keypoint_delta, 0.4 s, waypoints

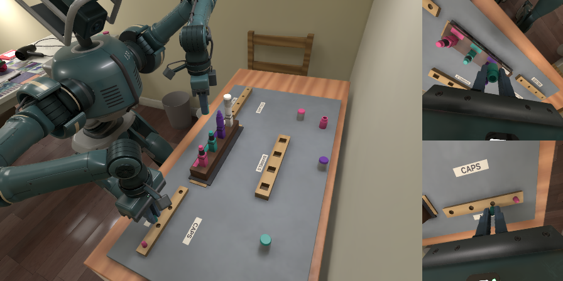R -203 530 319, -1 100 0, -44 -1 -90, 10. L -67 429 627, 0 100 1, -1 -1 100, 23. Base. Camera 604, -7 67 74, 99 11 0

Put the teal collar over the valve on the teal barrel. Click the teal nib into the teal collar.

R500500500496500491504500509 L506486475490500487509500512 B500500500
